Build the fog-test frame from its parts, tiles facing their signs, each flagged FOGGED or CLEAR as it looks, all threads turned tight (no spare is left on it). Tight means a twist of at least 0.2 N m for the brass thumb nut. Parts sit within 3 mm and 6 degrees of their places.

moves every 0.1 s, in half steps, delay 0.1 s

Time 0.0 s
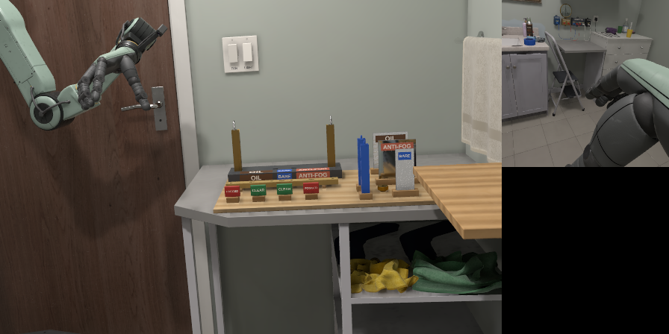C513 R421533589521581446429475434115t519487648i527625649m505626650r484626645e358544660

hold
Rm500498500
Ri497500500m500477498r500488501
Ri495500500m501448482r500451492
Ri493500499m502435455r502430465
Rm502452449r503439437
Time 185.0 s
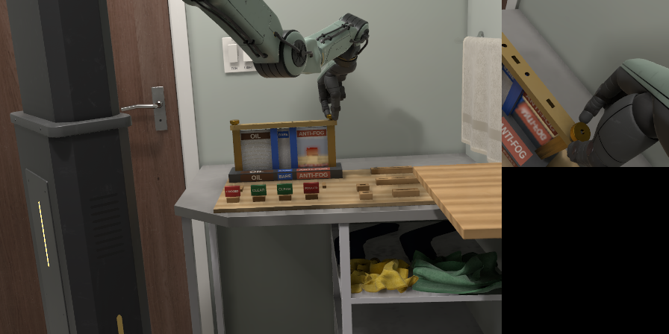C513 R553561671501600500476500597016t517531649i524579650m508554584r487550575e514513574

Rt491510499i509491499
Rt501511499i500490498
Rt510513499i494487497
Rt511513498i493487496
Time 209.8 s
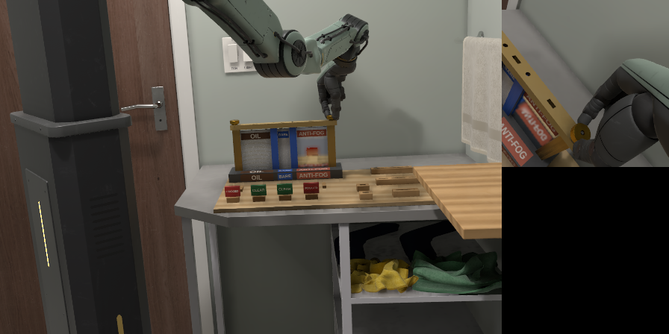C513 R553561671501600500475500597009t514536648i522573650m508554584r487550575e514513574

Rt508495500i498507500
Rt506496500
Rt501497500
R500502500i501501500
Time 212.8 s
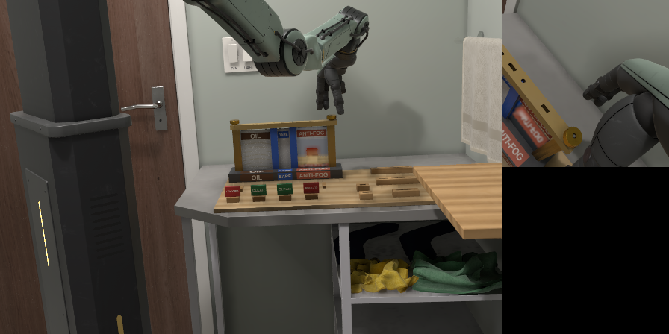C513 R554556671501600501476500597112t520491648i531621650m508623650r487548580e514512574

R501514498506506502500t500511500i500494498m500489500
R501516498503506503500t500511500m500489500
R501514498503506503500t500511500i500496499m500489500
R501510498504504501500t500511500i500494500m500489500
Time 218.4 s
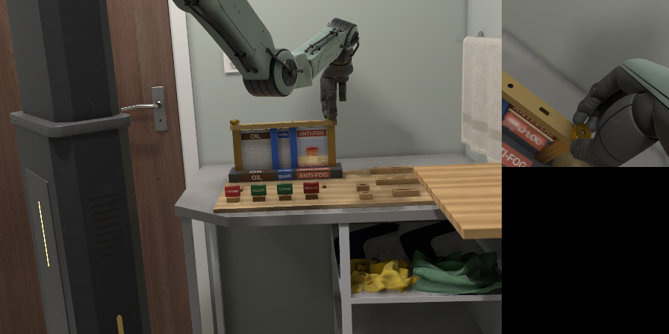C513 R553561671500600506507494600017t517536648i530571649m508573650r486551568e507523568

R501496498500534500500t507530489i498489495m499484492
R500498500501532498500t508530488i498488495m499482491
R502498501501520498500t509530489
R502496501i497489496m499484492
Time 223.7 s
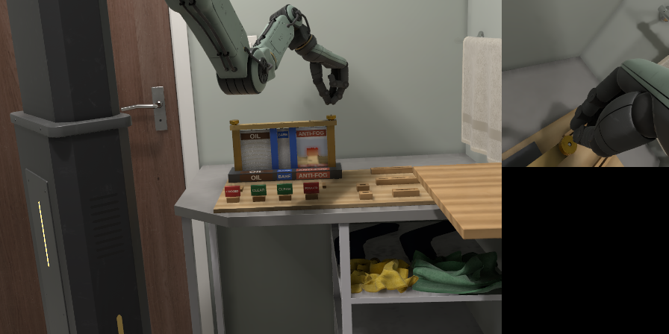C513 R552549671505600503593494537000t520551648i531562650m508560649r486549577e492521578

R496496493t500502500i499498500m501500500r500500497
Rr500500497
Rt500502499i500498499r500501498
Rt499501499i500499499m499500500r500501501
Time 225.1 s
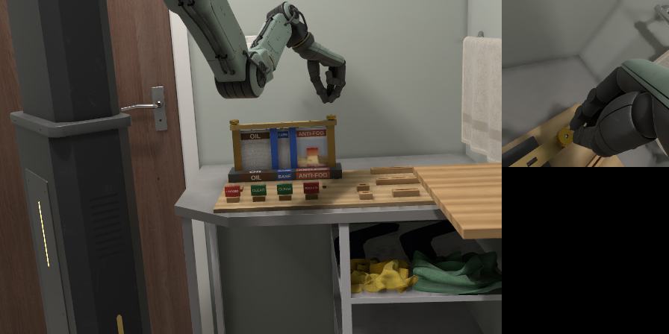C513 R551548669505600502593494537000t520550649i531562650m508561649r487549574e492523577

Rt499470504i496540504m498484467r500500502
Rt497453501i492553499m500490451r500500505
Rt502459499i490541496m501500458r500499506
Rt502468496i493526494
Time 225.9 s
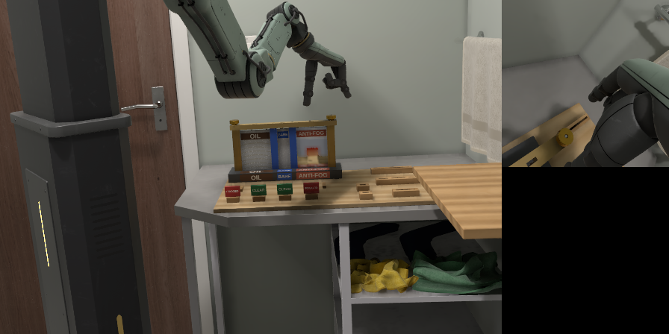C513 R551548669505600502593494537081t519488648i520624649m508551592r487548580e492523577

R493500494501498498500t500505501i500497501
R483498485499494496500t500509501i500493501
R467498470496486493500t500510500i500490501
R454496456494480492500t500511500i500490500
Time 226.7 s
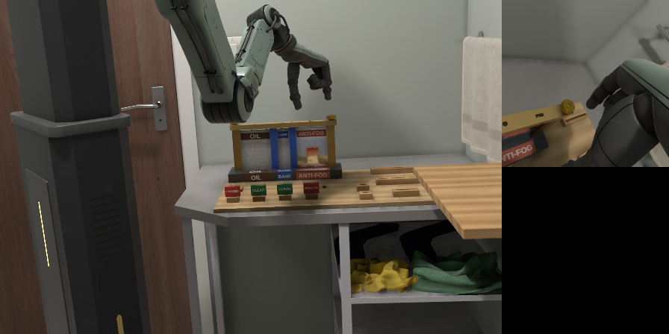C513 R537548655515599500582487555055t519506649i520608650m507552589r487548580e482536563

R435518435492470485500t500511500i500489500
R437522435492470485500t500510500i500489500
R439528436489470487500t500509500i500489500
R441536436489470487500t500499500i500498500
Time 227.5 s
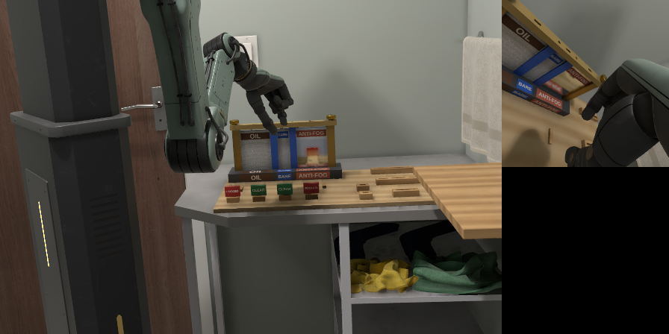C513 R512561627538593500545482588025t520525648i520585649m508552588r487549579e467552524

R480574457491472487500t501516497i502484497m500500497r500500497
R489578464493472488500t500501500i499500500m500501500r500499500
R499574475494478490500
R506566485497488495500m500500502
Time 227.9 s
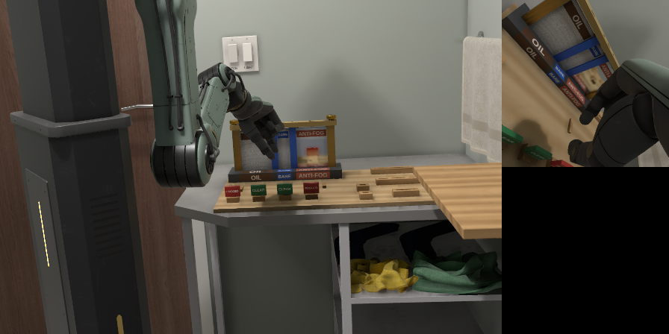C513 R508576618547588503522484596012t520534647i521577648m508552587r487549578e464553505

R510550492m500500501
R511534499500498500500
R506518500
R502508499
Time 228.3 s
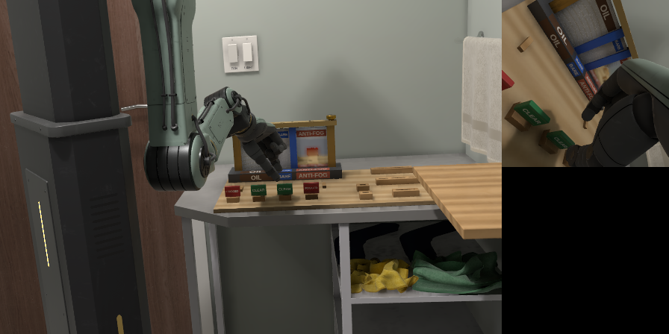C513 R510588616549587505516485598024t520526649i520586650m508553590r487548579e462553500

hold
hold
R506510502t500501500
R510522501t500505500i500497500
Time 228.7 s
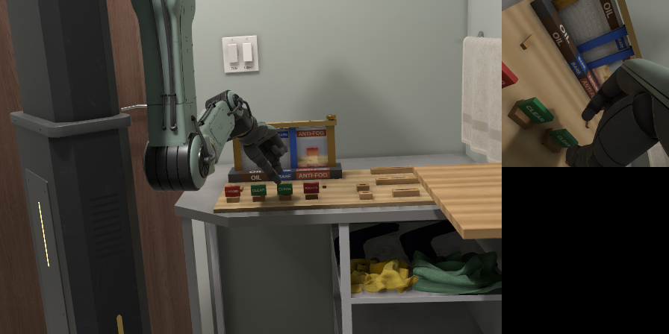C513 R510589616549587505516485598024t520526649i520586650m508553590r487548579e462553500

R512528501i500496500
R512530501501502498500t500505500
R510528501t500504500i501496500
R508520500500500500500t500503500i501496500
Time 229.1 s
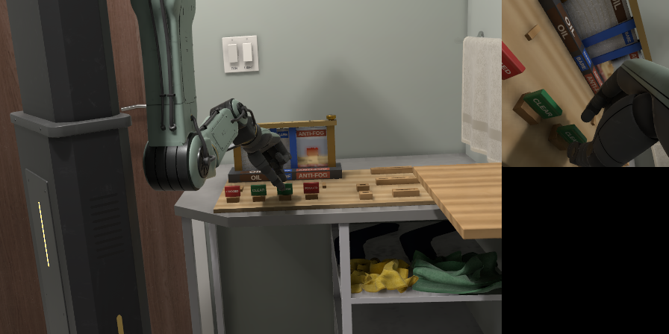C513 R512595616550587505517485597018t520531648i520583650m508553590r487548579e462553500

R504510499t500503500i501496500
R502504501t500503500i500496500
Rt500504500i500496500
Ri500496500
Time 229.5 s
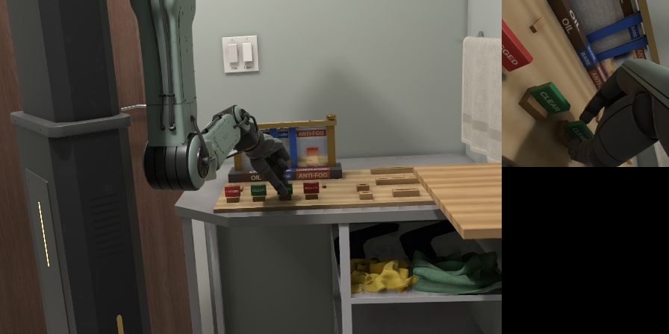C513 R514598616550587504517485598012t520535649i521579650m508553590r487548579e462553500

Rt499504500i500496500
Rt499504500i500496500
Ri500496500
Rt500504500i500495500
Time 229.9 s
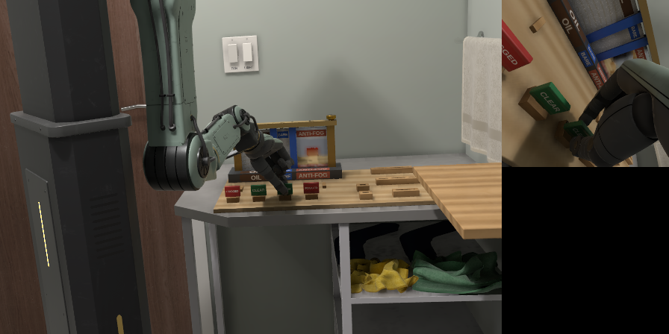C513 R514598617550587505517485597005t519539649i521574650m508553590r487548579e462553500

Rt500504500i500495500
Rt500504500i500495500
Rt500504500i501495500
Rt500501500i500499500
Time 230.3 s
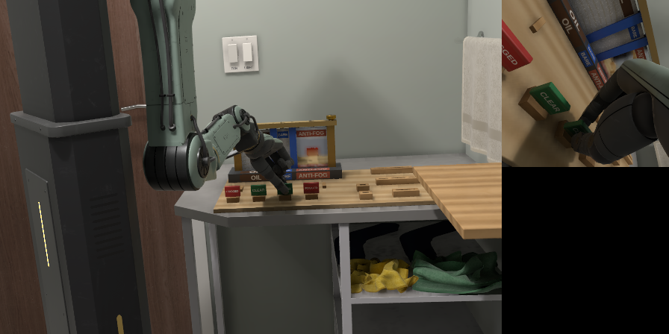C513 R514598617550587505517485597000t519543649i522569650m508553590r487548579e462553500

Rt501506498i501494498m500500499r500501499
Rt502511496i502489496m500500496r500500497
R500498500t502514495i503486495r500500496
R500484500i502487495m500500496
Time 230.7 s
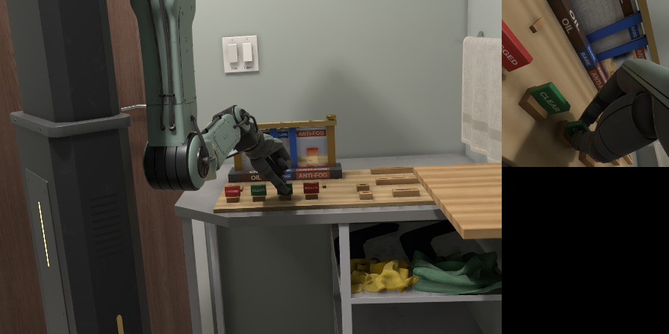C513 R514598617550587505517485598000t520545648i522567650m508553588r487549578e462553500

R500468500t501513496i502486495m500500496r500500497
R501454502r500500497
R502444507m500500496r500500497
R507436521m500500496r500501497
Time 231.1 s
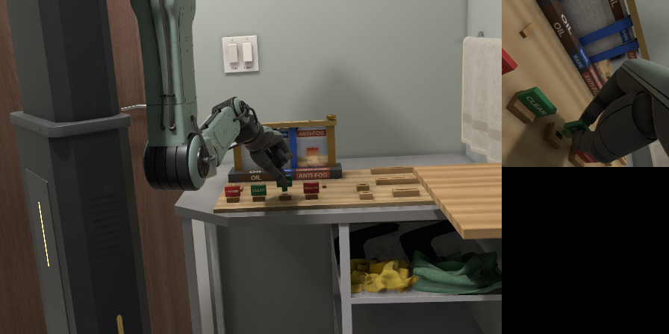C513 R514591617550587505517485597000t519545648i522567650m508553583r487548574e462553501

R513430537r500501497
R519424551500502500500m500500497r500501497
R525420561m500500497r500501497
R529420568
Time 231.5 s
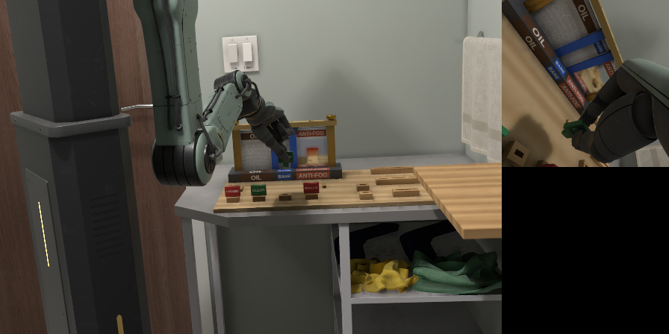C513 R516576624550587505517485597000t519545648i522566650m508553579r487549570e465553511

R530424572m500501498r500502498
R532428575500502500500
R535434576
R538442581
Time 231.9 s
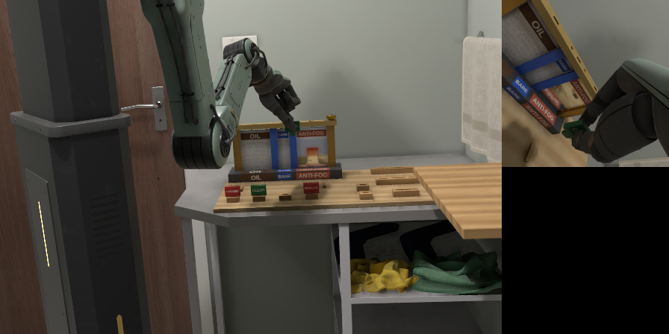C513 R524557642550587504518485597000t519545648i522566650m508554576r487551567e474548539

R539450585
R542466590502502501500
R542484588
R534510573
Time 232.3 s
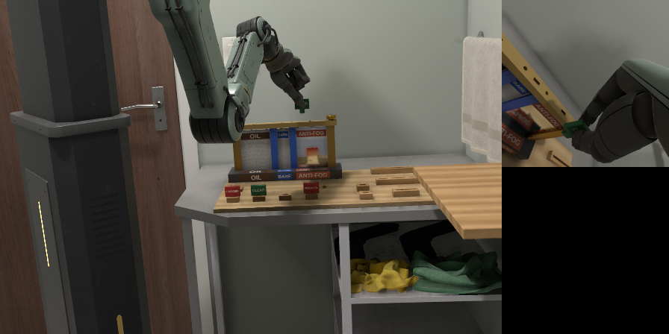C513 R532548659549587503519486597000t519545648i522566650m508554576r487551567e479541555

R525528552
R515534527
R506528510
R499520502
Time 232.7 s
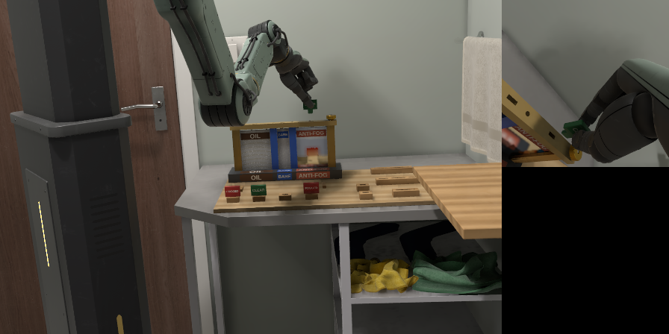C513 R538552671549587503520486597000t519545648i522566650m508554576r487551567e483536563

R498512499
hold
hold
hold
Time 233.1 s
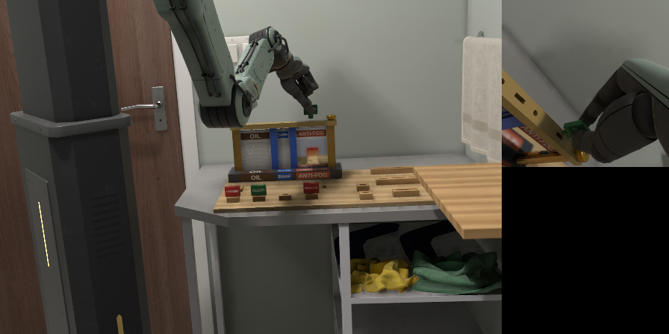C513 R538555672549587503519485597000t519545648i522566650m508554576r487551567e482536562

R501500498502500499500
R499504498505500495500
R499508498
R501510498
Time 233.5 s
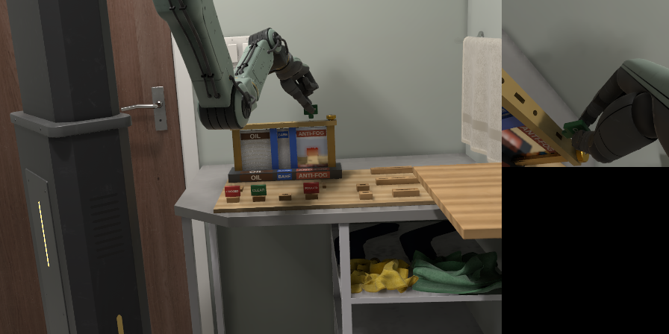C513 R538555672551586505519483597000t519545648i522566650m508554576r487551567e482537561

R500510500
R500510500
R500510500t503513496
R500510500
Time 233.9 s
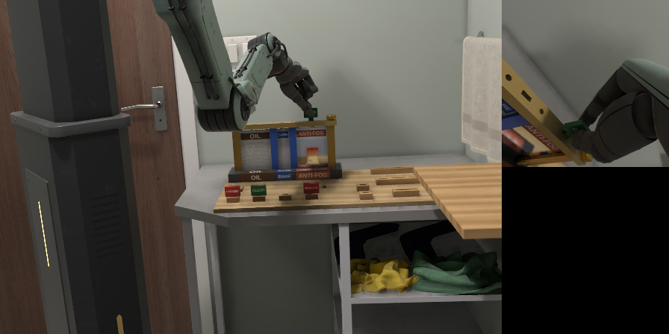C513 R538558672551586506519482597000t519545648i522566650m508554576r487551567e481538560

R500510500
R500510500
R500508500
hold
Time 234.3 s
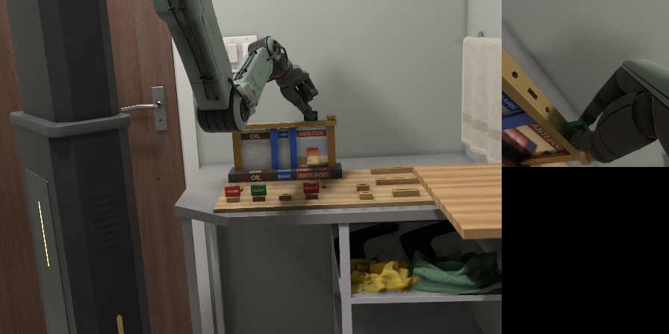C513 R538560672551586506519482597000t520545648i522566650m508554576r487551567e481538560

hold
Rt501507498i501493498
Rt500499500i500499500
Ri500501500
hold
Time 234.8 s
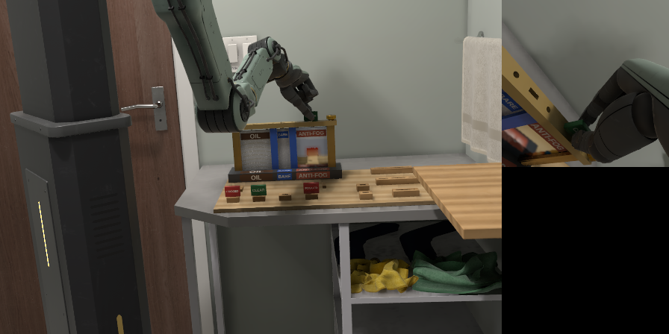C513 R538560672551586506519482597000t519545648i522567651m508554576r487551567e481538560

Rt501499500i500501500
hold
Rt500495500i499505500m500500501r500500501
Rt500492500i499509499m500501504r500498506
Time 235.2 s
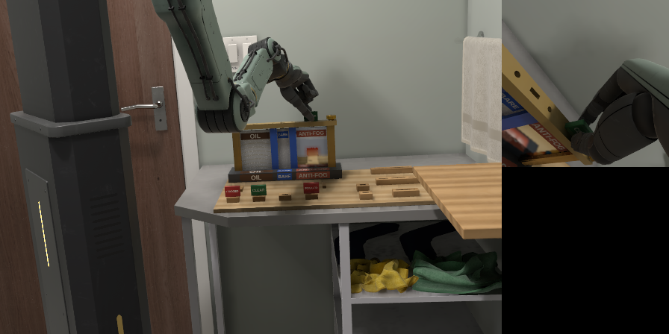C513 R538560672551586506519482597000t520543649i522569651m508554576r487551567e481538560

Rt500494500i499507499m500499508r500497508
Ri499504500m500499505r500497508
Rm500498507r500499506
Rm500498505r500500504
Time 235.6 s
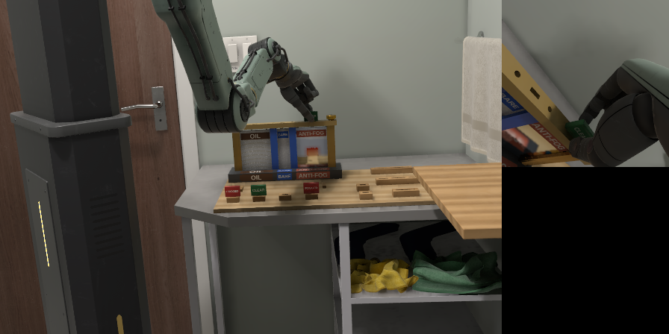C513 R538560672551586506519482597010t520536649i521576650m508553583r487548575e481538559

Rr500500503
Rm500500503
Rm500501502r500500501
hold
Rm500501501
R498492499t500497500i500503500
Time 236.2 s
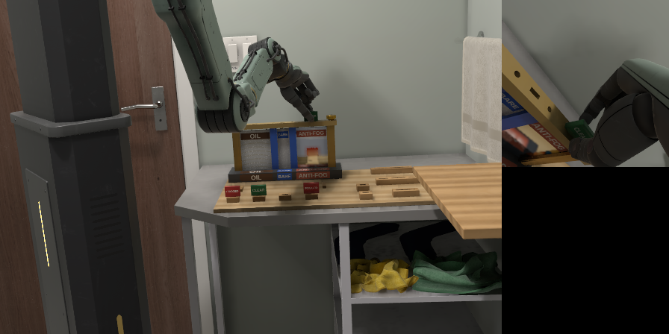C513 R538560672551586506519482597010t520536649i521576650m508552589r487548580e481538560

R492480498t500493500i499507500
R485464496t500491500i499509500
R480452490
R473454476501500498500
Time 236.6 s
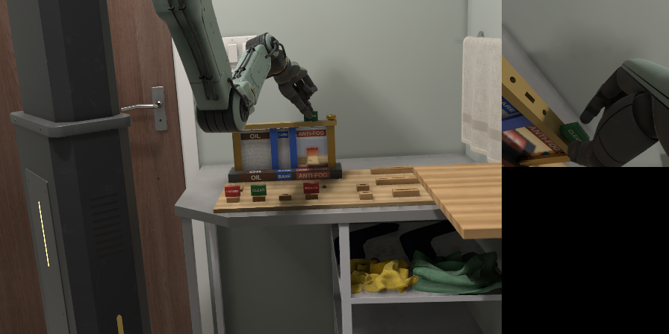C513 R536556671551586506519482597019t520530649i520582650m508553590r487548580e481538560

R466468451499500498500
R465492430497500497500
R469516417
R475536410497500497500
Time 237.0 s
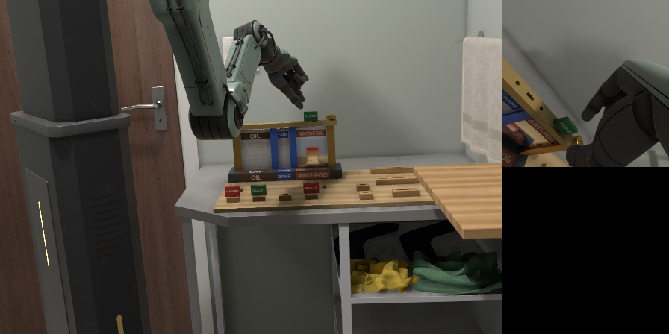C513 R529549661553585506518482597024t519527649i520586650m508553590r487548580e477542554

R482548412497498495500
R485558417497498495500
R489564418497500497500
R492566421497500497500
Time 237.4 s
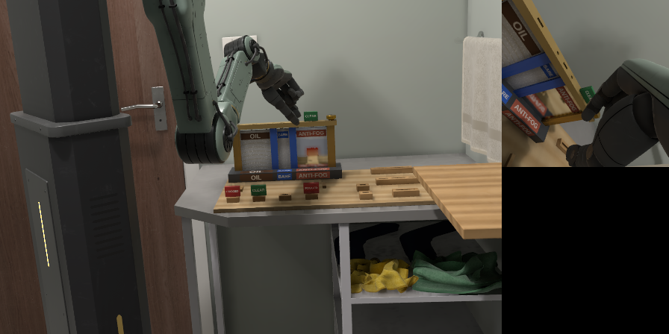C513 R525559642555583506516482597024t519527649i520586650m508553590r487548580e471550533

R494566422497500495500
R494566424
R495566428499498498500
R502566440
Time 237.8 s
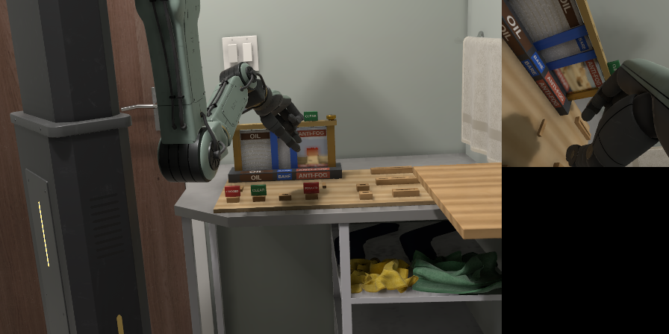C513 R523575623557582505515483597024t519527649i520586650m508553590r487548580e464553508

R511562459499500498500
R514552479
R512536493498500499500
R509520498
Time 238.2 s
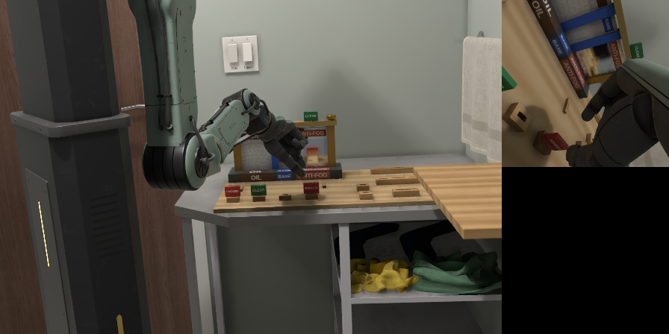C513 R525586615559581505515484598024t519527649i520586650m508553590r487548580e462553502

R504508499
R502502501
hold
R500500500
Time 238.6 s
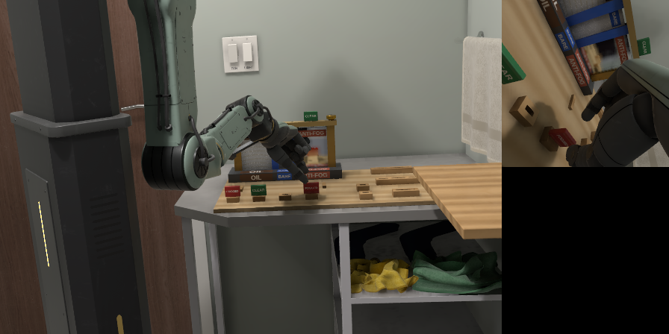C513 R526589615559581504515484598024t519527649i520586650m508553590r487548580e462553502

hold
hold
R504510501t500504500i500495500
R510522501t500506500i501494500
R514528502i501494500
